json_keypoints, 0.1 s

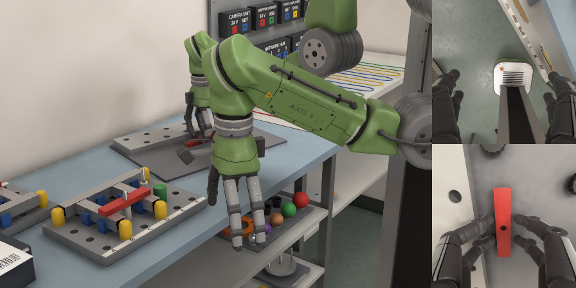R 257 -583 31, 0 0 -100, -38 92 0, 29, tips 19 -23 147, 18 23 147, -18 23 147, -18 -23 147. L 373 109 154, 0 0 -100, 0 -100 0, 126, tips 18 74 147, 18 -74 147, -18 -74 147, -18 74 147. Base. Camera 603 868 606, -24 -90 -38, -96 26 -2
{"right": {"points": [256.7, -583.1, 151.3, 266.0, -606.2, 31.4, 247.2, -560.5, 31.3], "thumb": [18.8, -22.5, 146.9], "index": [18.4, 22.9, 146.5], "middle": [-18.4, 22.8, 146.7], "ring": [-18.4, -22.6, 146.6]}, "left": {"points": [373.2, 108.4, 274.2, 373.0, 35.5, 154.1, 373.0, 181.6, 154.3], "thumb": [18.4, 74.0, 146.6], "index": [18.4, -74.1, 146.5], "middle": [-18.4, -74.1, 146.5], "ring": [-18.4, 74.1, 146.5]}, "base": [0.0, 0.0, 0.000]}

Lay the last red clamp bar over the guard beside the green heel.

{"right": {"points": [256.7, -583.5, 147.1, 265.9, -606.6, 27.1, 247.3, -561.3, 27.0], "index": [18.4, 23.0, 146.6], "middle": [-18.4, 22.6, 146.8], "ring": [-18.4, -23.3, 146.7]}, "left": {"points": [373.1, 108.6, 274.1, 373.0, 35.6, 154.1, 373.0, 181.7, 154.2]}, "base": [0.0, 0.1, 0.000]}
